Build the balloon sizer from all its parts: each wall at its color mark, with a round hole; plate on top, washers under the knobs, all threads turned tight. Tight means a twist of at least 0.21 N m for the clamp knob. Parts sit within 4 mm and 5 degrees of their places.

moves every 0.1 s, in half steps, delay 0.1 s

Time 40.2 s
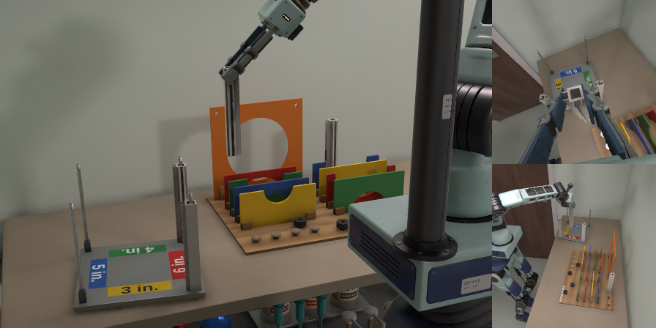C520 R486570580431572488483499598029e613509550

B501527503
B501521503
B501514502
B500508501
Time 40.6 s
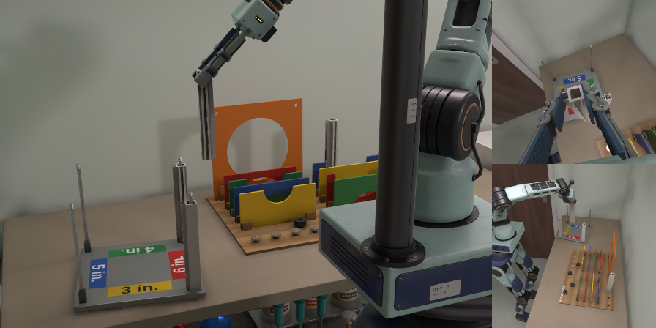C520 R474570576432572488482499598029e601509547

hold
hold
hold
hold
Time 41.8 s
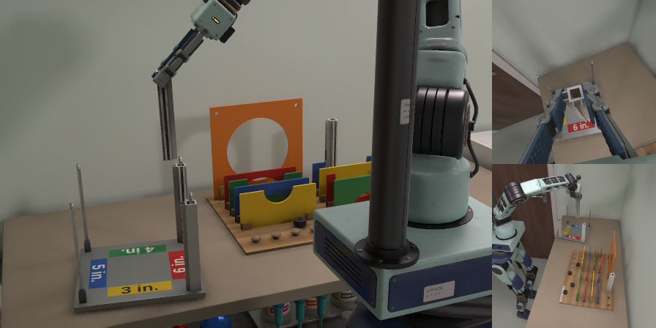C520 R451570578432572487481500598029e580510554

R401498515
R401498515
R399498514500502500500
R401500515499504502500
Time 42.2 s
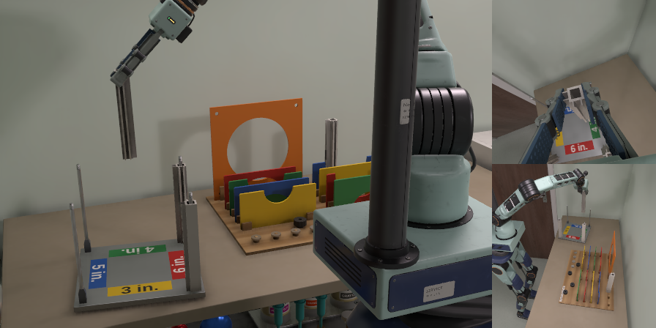C520 R429570581432572487481500598029e559514559

R405500515
R420500513
R436504511
R462514508
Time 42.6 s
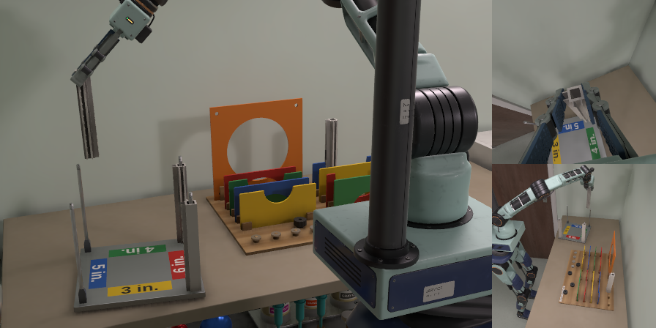C520 R409571584432572487482501598029e539522560

R484524505e487522509
R496526503e501516512
R501522503
R500512500
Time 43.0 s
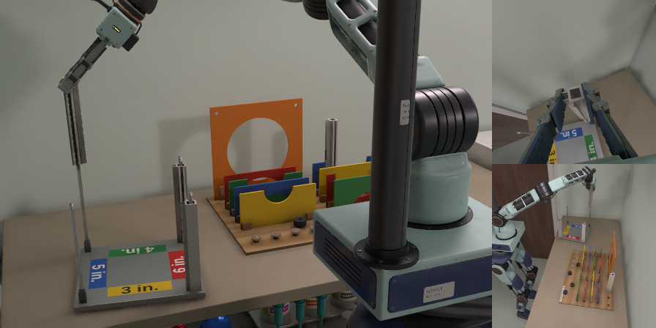C520 R404575585432572488482500598029e534527561

hold
hold
hold
R500524500
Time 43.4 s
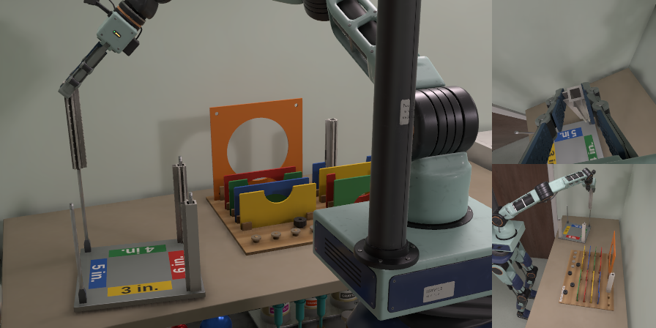C520 R404577585432572488482500598029e534527561

R500554500
R500584500
R502598501
R500606500
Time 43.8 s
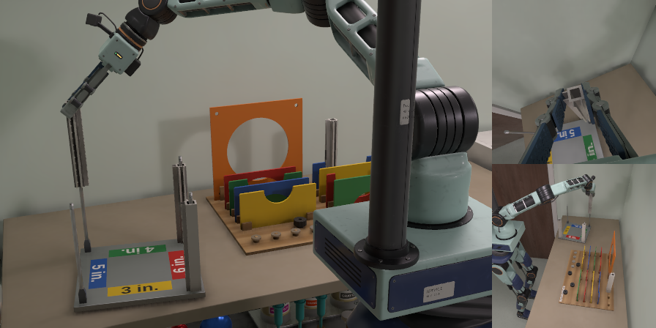C520 R404591585432572488482500598029e534530563

R499606502
R500594500
R502576501
R502552501
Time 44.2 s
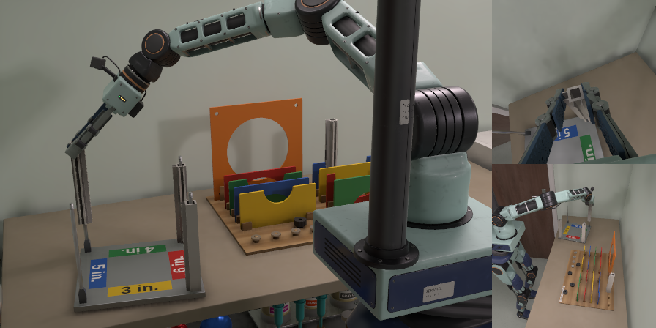C520 R404612584431572487482500598029e534539568

R500534500
R501516498
hold
hold
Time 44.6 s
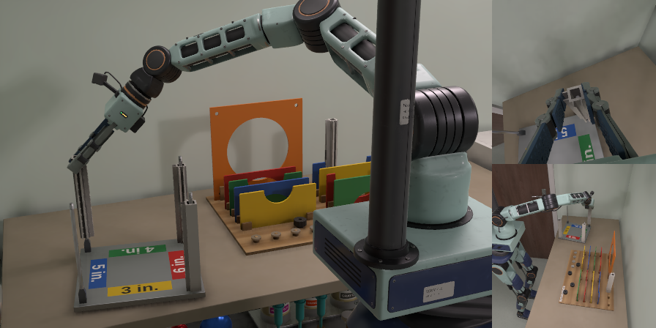C520 R404619584432572487482500598029e533543569

R500500500
hold
R500504500
R499508502498500499500
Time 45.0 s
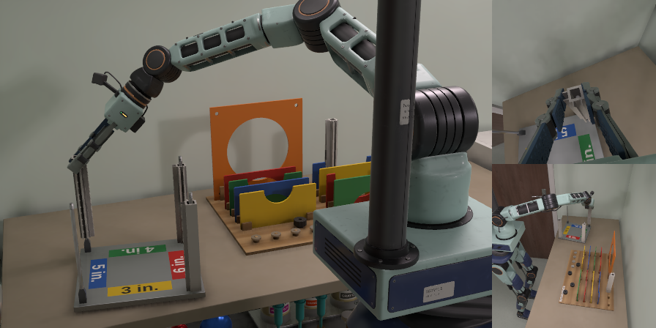C520 R404619584432572488482500598029e533543569

R499510502
R500510500
R500510500
R500512500
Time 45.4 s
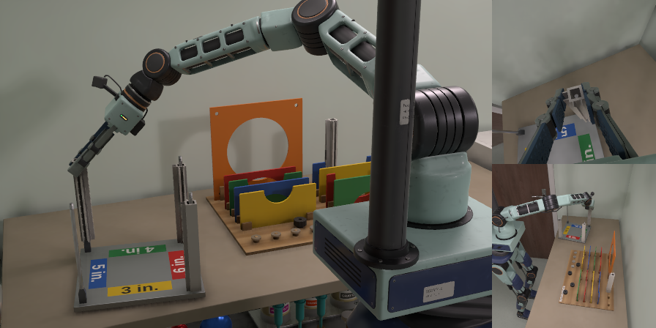C520 R404621585432572487482501598029e532544569

R500512500
R500510500
R500510500
R501510498
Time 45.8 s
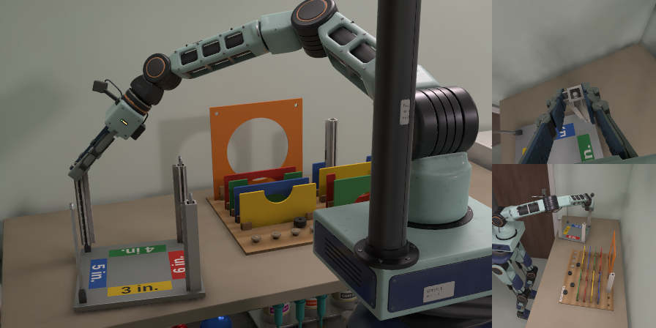C520 R404623585432572487482501598029e532546569

R501510498
R500510500
R500512500
R500512500
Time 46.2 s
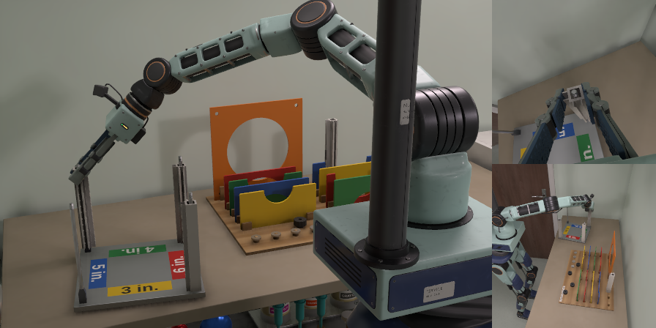C520 R404626585432572487482501598029e532547570

R500512500
R500510500
R500510500
R500510500
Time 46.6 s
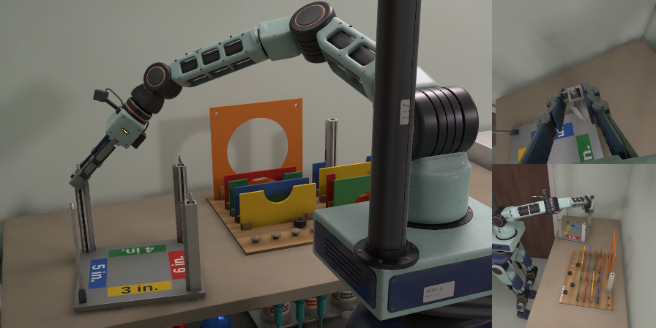C520 R404628585432572487482501598029e532548570

R500510500
R500500500
hold
hold
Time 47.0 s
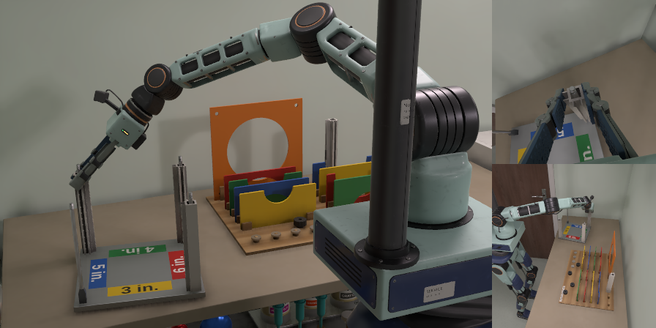C520 R404628585432572487482501598029e532549570

hold
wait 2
R500500500500500500513
hold
hold
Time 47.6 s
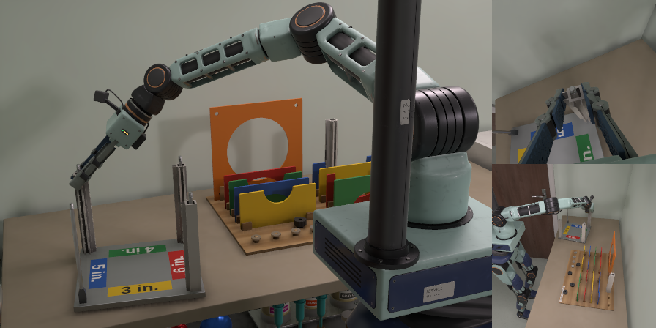C520 R404628585432572487482501598031e532549570

R500500500
hold
hold
R517484502
R535468506500500500495
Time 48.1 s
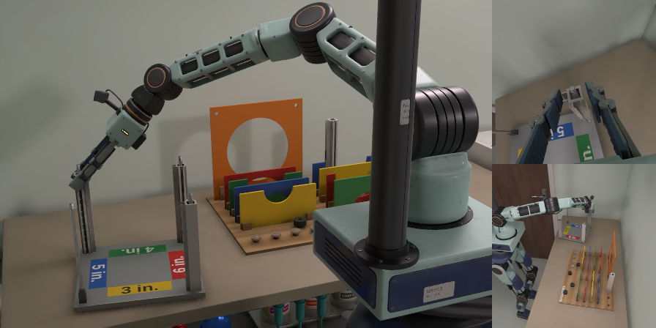C520 R404629585432572487482501598042e532549570

R549456513
R558458518501502498500
R575464533499506497500
R594472549499510497500
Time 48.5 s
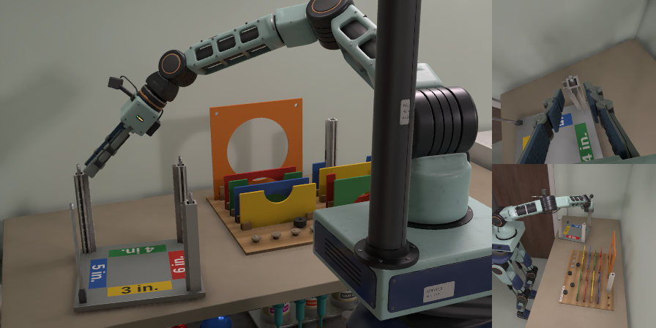C520 R413620587432572488483500599037e541541571

R602482560500516496500
R603488563500520496500
R600492563500522496500
R601494566498524495500
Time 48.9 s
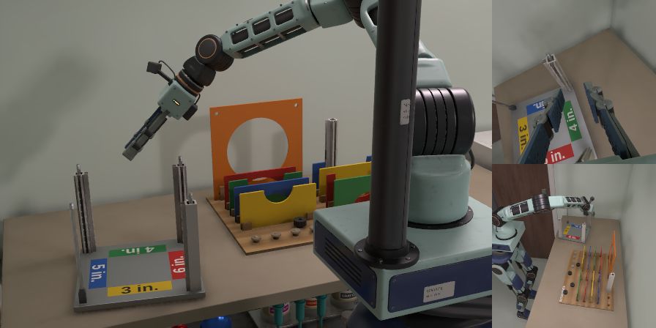C520 R435615599432574497495500600037e558531570

R601494566499526493500
R600496563499528493500
R599498565499528493500
R600500568499530493500
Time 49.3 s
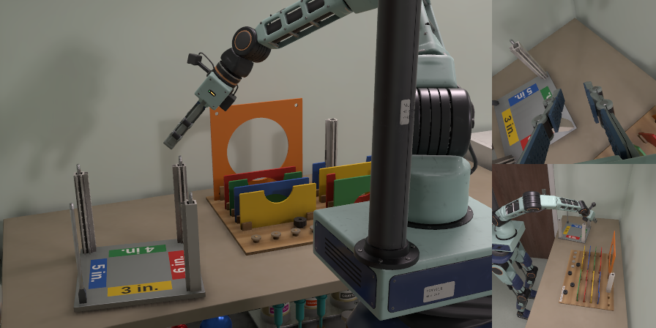C520 R457614613436576509515500599037e571523566

R601500566498530495500
R601500566498530495500
R602500569499532493500
R600500568497532492500e519484485
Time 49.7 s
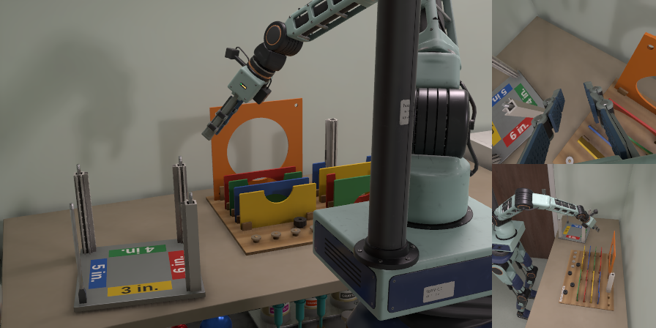C520 R479614628443579522537501593037e579518561

R600500568496532494500e517490488
R602502569496532494500e510492489
R600502568496532494500
R598502567496532494500
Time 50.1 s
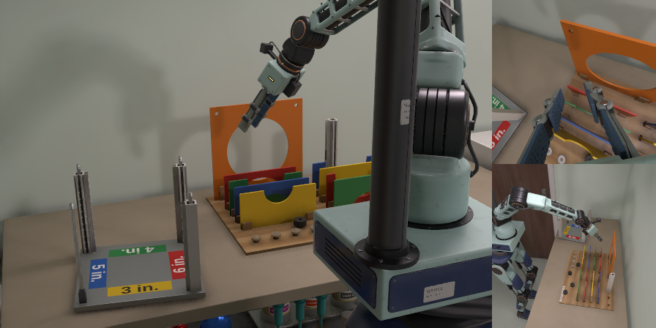C520 R501614643453582533558501581037e582515558

R601502566496532494500
R601502566496534494500
R600504568496534496500
R598504567496532496500
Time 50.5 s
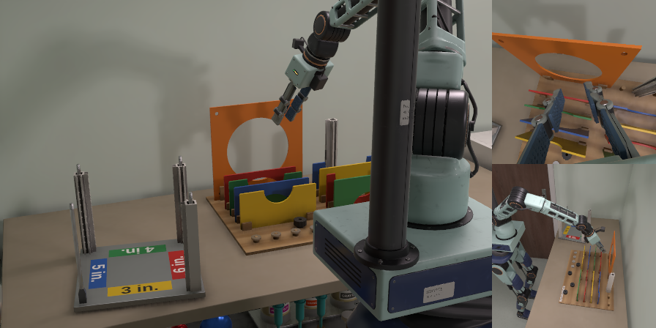C520 R523615657466585540576500565037e583515558

R600504568496534496500
R595504565496532496500
R585504558497528496500
R574504548497524496500
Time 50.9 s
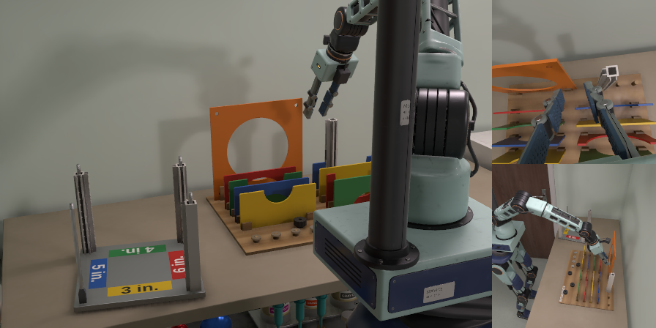C520 R545615672478588543589500545037e582521563

R551502532499518497500
R530500521499512497500
R515502510
hold
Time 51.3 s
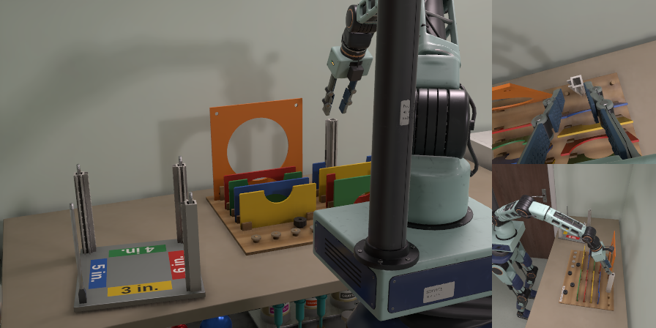C520 R557616680486589544595499532037e581526566

hold
hold
R495522511499502502500
R489544521497502501500
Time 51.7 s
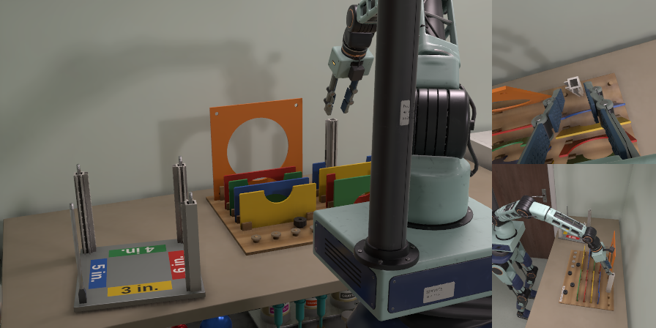C520 R557616680486589544595499532037e581526566

R487554525
R491546522
R495536515
R498528513
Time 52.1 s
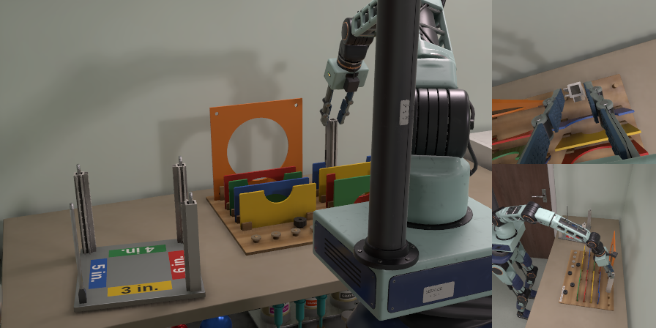C520 R555626685486589543595500531037e579536572

R498514508
hold
hold
R500500500500502500463
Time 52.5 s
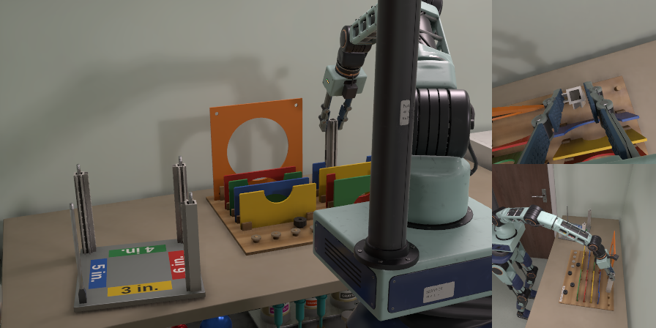C520 R555630686486589543595500531037e578539573

hold
hold
hold
hold
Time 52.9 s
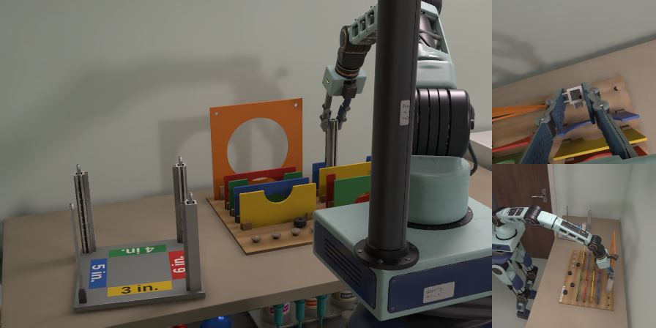C520 R555630686487589543595500530029e578539573

hold
R500472500
R499442497
R496414491500498500500
